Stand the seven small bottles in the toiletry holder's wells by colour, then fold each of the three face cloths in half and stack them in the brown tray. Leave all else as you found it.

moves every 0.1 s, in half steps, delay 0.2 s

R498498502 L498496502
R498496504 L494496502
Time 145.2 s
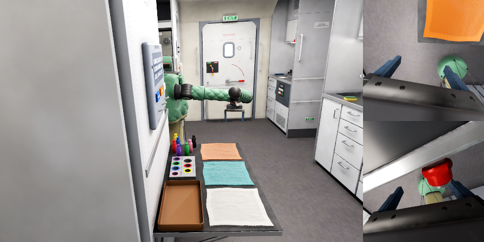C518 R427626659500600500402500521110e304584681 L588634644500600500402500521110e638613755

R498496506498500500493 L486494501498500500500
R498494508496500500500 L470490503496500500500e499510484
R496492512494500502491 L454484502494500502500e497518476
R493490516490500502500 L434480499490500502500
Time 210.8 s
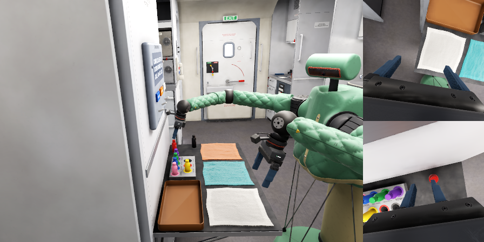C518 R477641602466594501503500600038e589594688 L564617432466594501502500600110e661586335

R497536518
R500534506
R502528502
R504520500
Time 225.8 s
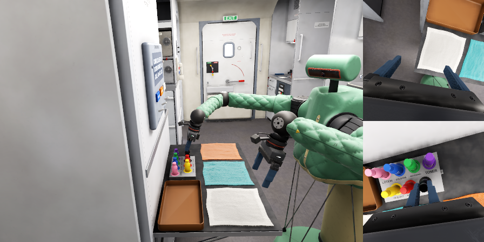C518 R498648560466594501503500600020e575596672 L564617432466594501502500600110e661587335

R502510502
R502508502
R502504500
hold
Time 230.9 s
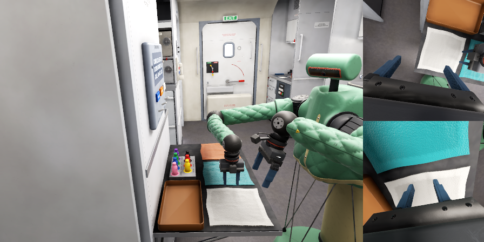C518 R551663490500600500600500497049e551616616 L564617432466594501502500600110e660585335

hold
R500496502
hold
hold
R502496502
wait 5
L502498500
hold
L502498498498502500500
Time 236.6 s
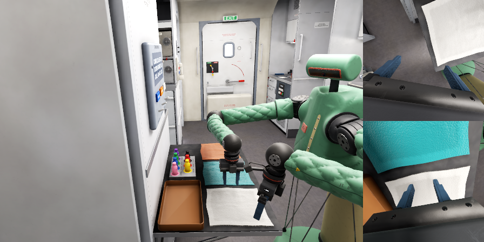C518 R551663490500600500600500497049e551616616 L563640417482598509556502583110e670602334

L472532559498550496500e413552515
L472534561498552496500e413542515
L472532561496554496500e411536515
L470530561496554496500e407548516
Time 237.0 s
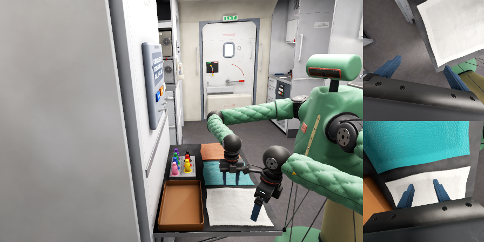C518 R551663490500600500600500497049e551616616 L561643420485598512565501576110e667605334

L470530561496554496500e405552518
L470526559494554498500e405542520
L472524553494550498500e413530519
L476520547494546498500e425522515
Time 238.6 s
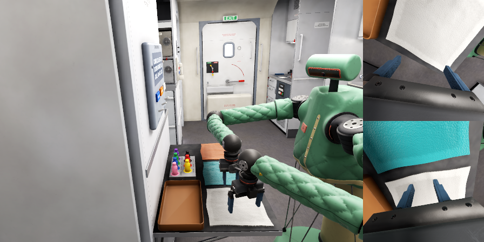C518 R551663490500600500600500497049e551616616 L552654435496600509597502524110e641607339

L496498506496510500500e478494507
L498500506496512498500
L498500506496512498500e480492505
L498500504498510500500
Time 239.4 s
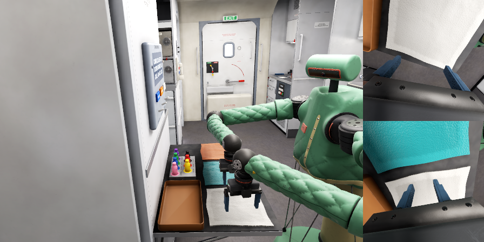C518 R551662490500600500600500497049e551616616 L550655437499600504600501508110e635603341

L498500502498508500500e488492504
L498494500496506500500e486496505
L500496502496506500500e484492505
L500500502498506500500e488494504
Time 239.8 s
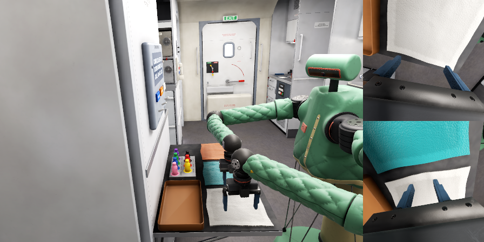C518 R551663490500600500600500497049e551616616 L549655437499600502600501502110e633601341

L500496502498504500500
L502494502498504500500
L502498502
L500498500498502500500e492496502
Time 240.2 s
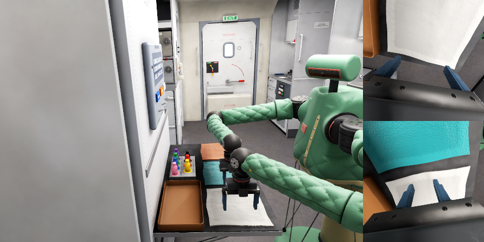C518 R551663490500600500600500497049e551616616 L549655437499600501600501499110e632600342

L500498500498502500500e490494504
L500496502500502500500
L502496502500502500500
L502496502
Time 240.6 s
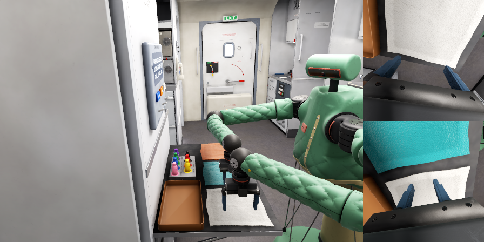C518 R551663490500600500600500497049e551616616 L548655437500600500600500497110e632598342

hold
hold
R502500502 L502502502500500500493
R504504502 L502508502500500500480
R504508502 L502514502
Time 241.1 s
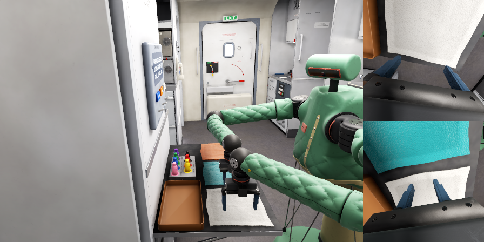C518 R551663490500600500600500497049e551616616 L548656437500600500600500497110e632599342

R502510502 L504520502500500500465
R502512502 L504524502
R504514502 L502526502498500500484
R504512502 L502524502
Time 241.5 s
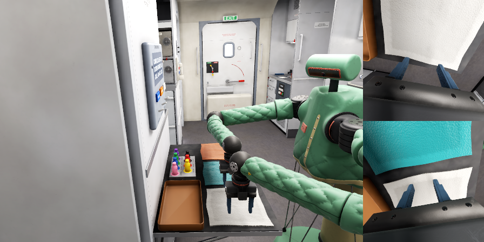C518 R551666490500600500600500497049e551618616 L549661437500600500600500497072e632600342

R504512502 L502524502500500500495
R504510500 L504522500
R504510500 L504520500
R504508502 L504516502
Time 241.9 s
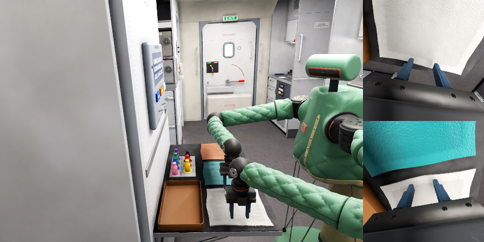C518 R552669490500600500600500497049e552620616 L549667436500600500600500497051e632602342

R504506502 L502514502
R502504502 L502512502
R502504502 L502508502
R502502502 L502504502
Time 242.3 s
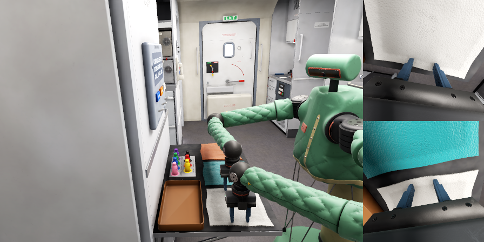C518 R552671490500600500600500497049e552621616 L549671436500600500600500497051e631603342

R502500502 L502502502
L502500502
R502500502500500498500
hold
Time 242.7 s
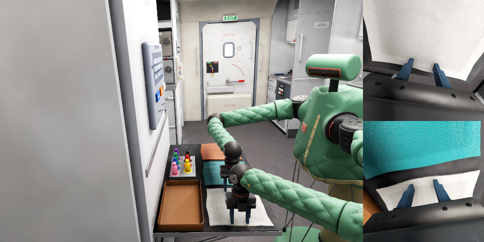C518 R552672490500600500600500497049e552621616 L549672436500600500600500497051e631603342

hold
R502500502 L502502502
R502502502
L502502502
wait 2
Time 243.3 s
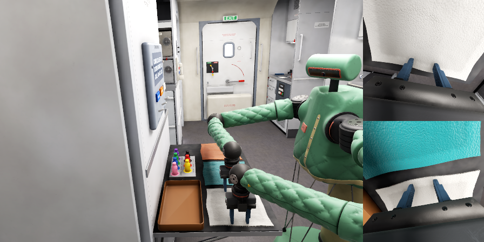C518 R552672490500600500600500497049e552621616 L549672436500600500600500497051e631603342

R502502502500500500497 L502502502500500500495
hold
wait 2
R504502502500500500494 L502502502500500500494
hold
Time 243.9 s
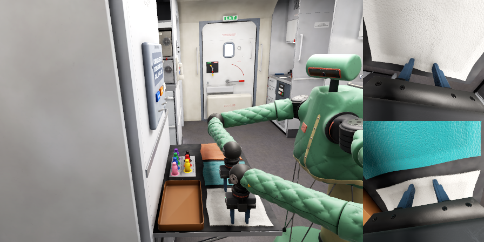C518 R552672490500600500600500497047e552621616 L549672437500600500600500497047e631603342

hold
hold
R504502502500500500494 L502502502500500500494
hold
hold
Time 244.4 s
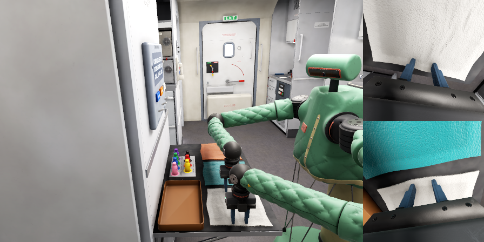C518 R552672490500600500600500497036e552621616 L549672437500600500600500497037e631603342

hold
R502502502500500500495 L502502502500500500494
hold
hold
hold
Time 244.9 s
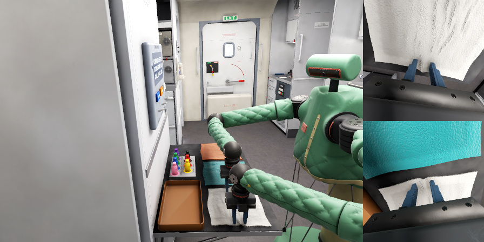C518 R552672490500600500600500497032e552621616 L549672437500600500600500497032e631603342

R502502502500500498494 L502502502500500500494
hold
hold
hold
R504502502500500500494 L502502502500500500494
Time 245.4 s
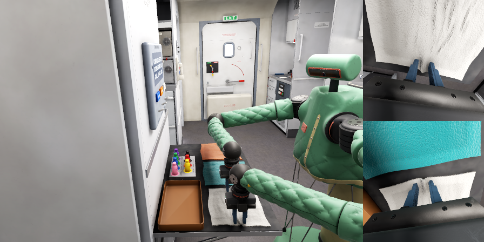C518 R552672490501600500600499497027e552622616 L549672437500600500600500497027e631603342

hold
hold
hold
R504502502500500500494 L502502502500500500494
hold
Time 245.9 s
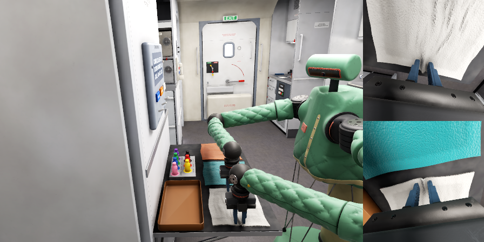C518 R552672490500600500600500497017e552622616 L549672437500600500600500497017e631603342

hold
hold
R502502502500500500494 L502502502500500500494
hold
hold
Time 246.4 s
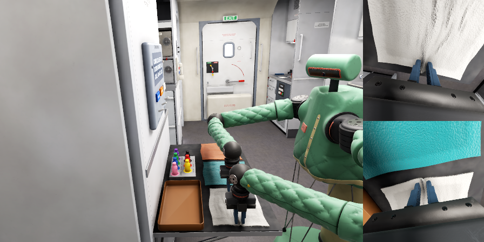C518 R552672490500600500600500497012e552622616 L549672437500600500600500497012e631603342

hold
R502502502500500500496 L504502502500500500496
hold
hold
hold
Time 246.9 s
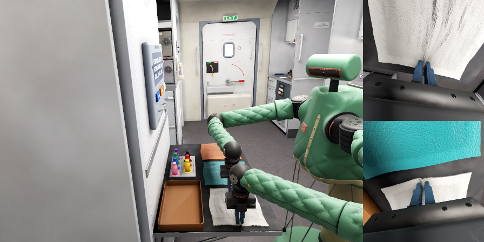C518 R552672490500600500600500497008e552622616 L549672437500600500600500497007e631603342

R502502502500500500497 L502502502500500500497
hold
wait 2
R502502502500500500497
hold
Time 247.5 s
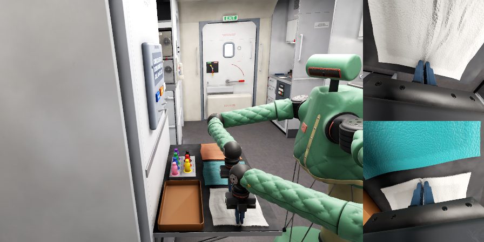C518 R552672490500600500600500497005e552622616 L549672437500600500600500497005e631603342

hold
R502496502 L502496500
R500490502 L502490500
R500484502 L504484502e494490502
R502476502 L504476502e492490504
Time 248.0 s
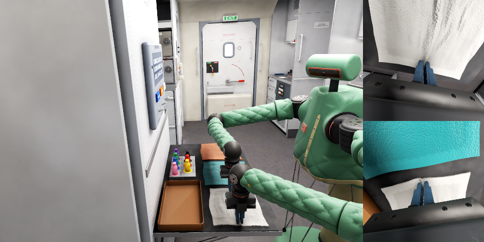C518 R552671490500600500600500497005e552621616 L549671436500600500600500497005e632603342

R504470502 L502468502
R504464502 L502464502
R502460500 L502458502
R502456500 L502456502
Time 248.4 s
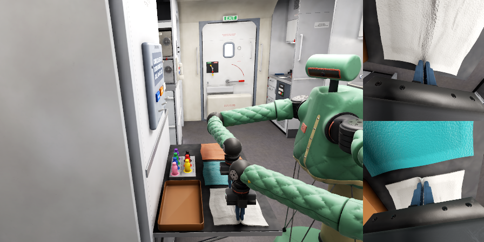C518 R552665490500600500600500497005e551618616 L549665437500600500600500497005e632601342

R502454502 L502454500
R502454504 L502454502
R502454502 L502454502
R502452502 L502452502
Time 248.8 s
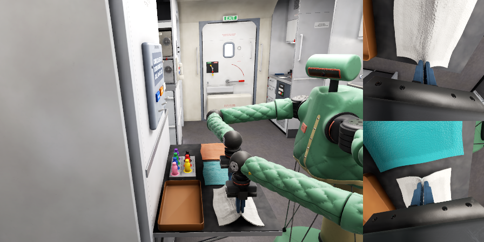C518 R552656490500600500600500497005e551613616 L549656437500600500600500497005e632599342

R502456502 L500454502
R502458502 L500456502
R502460502 L502460502
R502462502 L502462500
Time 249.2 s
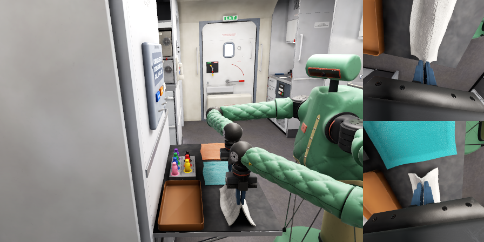C518 R552647490500600500600500497005e550608615 L549647437500600500600500497005e632597342

R502466502e498498494 L502466502e492488504
R502468502e498486494 L502468502
R502472502 L502472502
R502474502 L504476502
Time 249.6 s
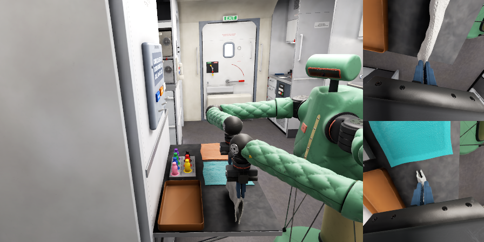C518 R552638490500600500600500497005e550604615 L549639437500600500600500497005e631594342

R502480502e498486496 L502480502
R502482502e498470494 L500480502
R502486502e498466498 L502484502
R502486502e500468500 L504486502
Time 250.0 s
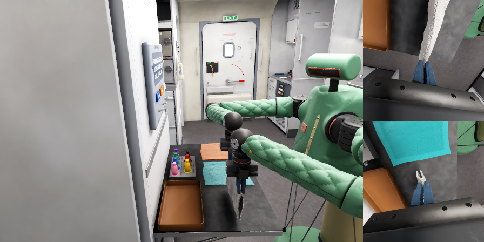C518 R552635490500600500600500497005e549598615 L549635437500600500600500497005e631593342

hold
L502496502
hold
hold
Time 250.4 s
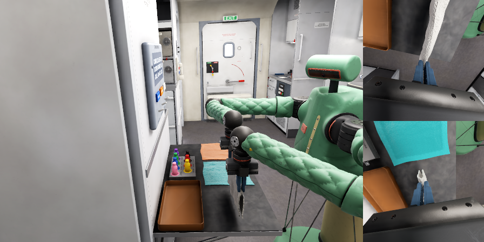C518 R552634490500600500600500497005e549593616 L549634437500600500600500497005e631594342

hold
hold
hold
hold
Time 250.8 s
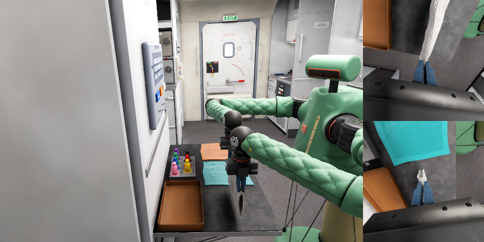C518 R552634490500600500600500497005e549594616 L549634437500600500600500497005e631594342

hold
hold
hold
hold
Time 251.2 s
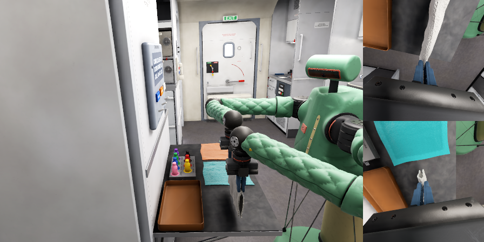C518 R552634490500600500600500497005e549594616 L549634437500600500600500497005e631594342

hold
hold
hold
hold
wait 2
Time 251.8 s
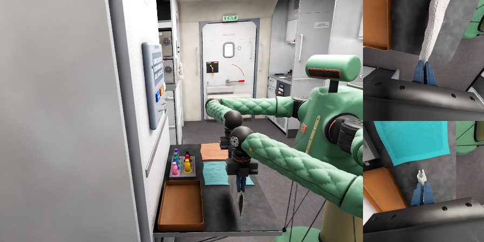C518 R552634490500600500600500497005e549594616 L549634437500600500600500497005e631594342

R498496502 L498496502
R492496504 L492496504
R486496503 L486496503
R482496503 L482494503
R476496503500500504500 L476494503500500504500
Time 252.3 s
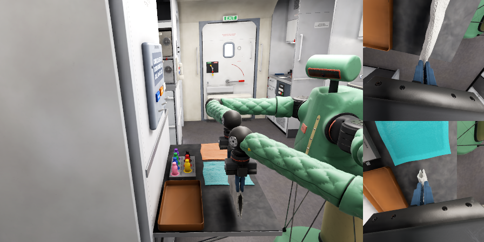C518 R549634490500600500600500497005e549593616 L546634437500600500600500497005e629594343

R470494505500500510500 L470494505500500510500
R466494505502500512500 L466494505499500514500e484496507
R460494506501500514500 L460492504499500516500
R454494506499500518500 L454492504499500518500
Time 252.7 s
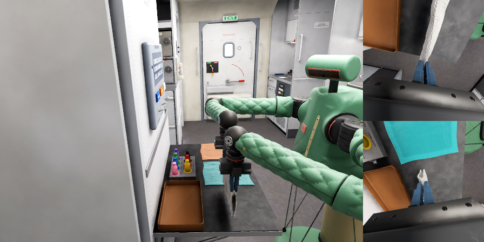C518 R541633491494600500600506497005e550592616 L539633437493600500600507497005e626593344

R448494506499500520500 L450494506499500518500
R444492506501500520500 L446494508501500520500
R442492506501500522500 L442494508501500522500
R442494506499500522500 L442492506501500522500
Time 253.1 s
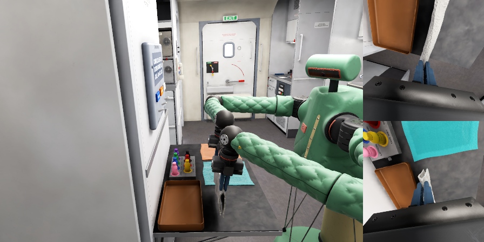C518 R529633492480598501598520497005e550588617 L527633439480598501598520497005e623593346

R440494508499500522500 L442492506499500522500
R440494508501500522500 L440492506499500522500e478500511
R440494506501500522500 L440494506501500522500e480502509
R440496506499500522500 L440494506501500522500
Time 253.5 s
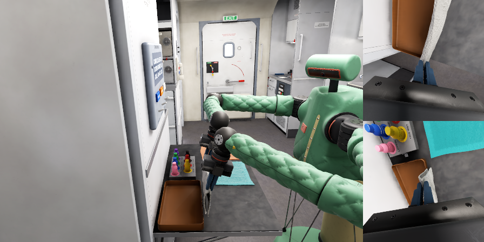C518 R515632493465594501593535497005e550586618 L513632439465593501593535497005e619594348

R440494506499500522500 L442496504501500522500
R442498506501500522500 L442498504499500522500
R444498504501500522500 L444498504499500522500
R444498504499500520500 L446500504499500520500
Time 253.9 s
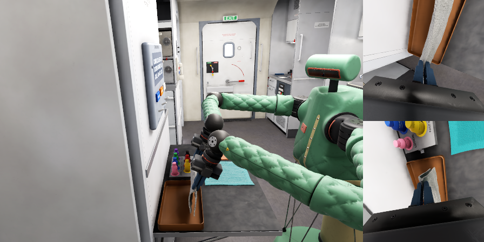C518 R504632494452588502588548497005e550584618 L501632440452588502588548497005e615595349

R448500504499500516500 L450500504501500516500
R454504504 L454502504
R456504502 L456504502e465504521
R460506502 L460506502
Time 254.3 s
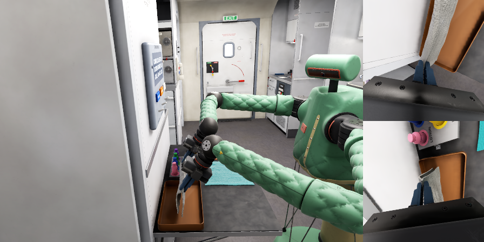C518 R491633494443582502582557497005e550584617 L489633441443582502582557497005e611598352

R464508503 L466506503
R468508505 L470508503
R472506505 L472506503
R476508503 L476508503
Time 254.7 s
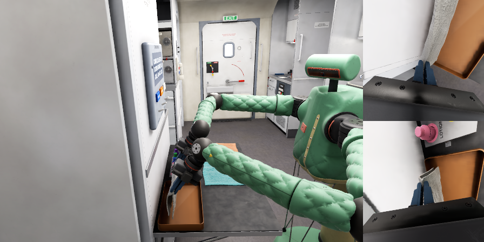C518 R482636495443582502582557497005e550586615 L480636441443582502582557497005e606598355

R478510503 L478508503
R482508503 L482506503
R484506503 L486506501
R488504502 L488504502
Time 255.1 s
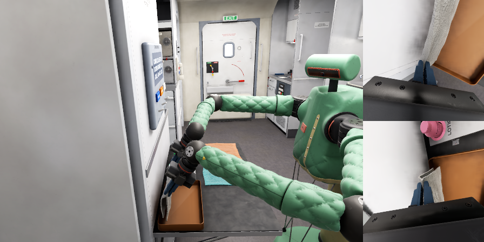C518 R476638495443582502582557497005e549587614 L475638441443582502582557497005e602599357

R492504502 L490502502
R494502502 L494500502
R496500502 L496500502
R498496502
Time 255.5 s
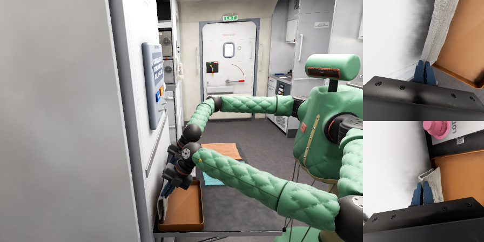C518 R474640495443582502582557497005e549589613 L473640441443582502582557497005e601600359

hold
hold
hold
hold
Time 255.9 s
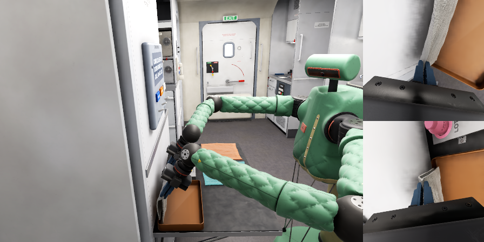C518 R474640495443582502582557497005e549589613 L472640441443582502582557497005e601600359

hold
hold
hold
hold
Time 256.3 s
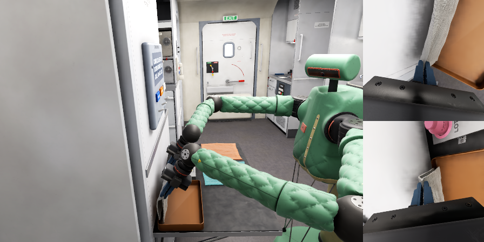C518 R474640495443582502582557497005e549589613 L472640441443582502582557497005e601600359

hold
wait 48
R506502502 L504500502
R508506502500500502500 L508506502
R510512502 L512510502
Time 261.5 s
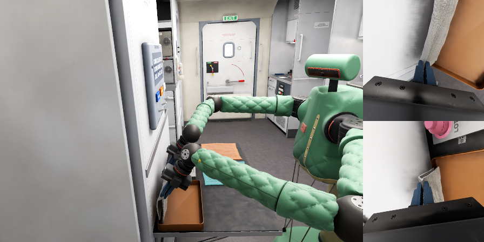C518 R474640495443582502582557497005e549589613 L472640441443582502582557497005e601600359

R514514503 L514514501
R520516501 L518516501e500506500
R524516501 L524516501
R528518501 L528514501
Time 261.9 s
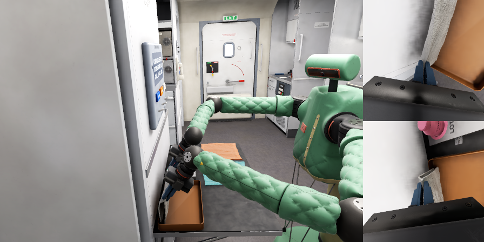C518 R477644495443582502582557497005e549591614 L475644441443582502582557497005e602601357

R528514501 L528514501
R528516501 L528516501
R526518503 L526516501
R524518503 L524518501
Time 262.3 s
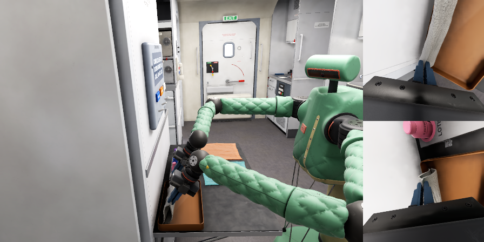C518 R483649494443582502582557497005e549593615 L481649441443582502582557497005e606602355

R524518501 L524518501
R524518501 L524516501
R526518501 L524518501
R524518501 L524520501
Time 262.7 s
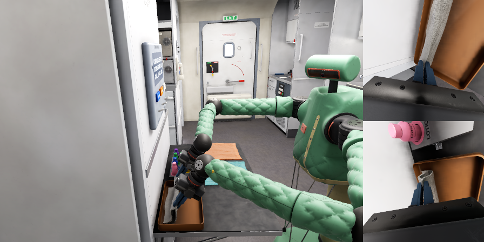C518 R488654494443582502582557497005e550596616 L486653441443582502582557497005e609604353

R524520501 L524520501498500502500
R524522501 L524518501
R522522501 L522520501
R522520501 L522522501
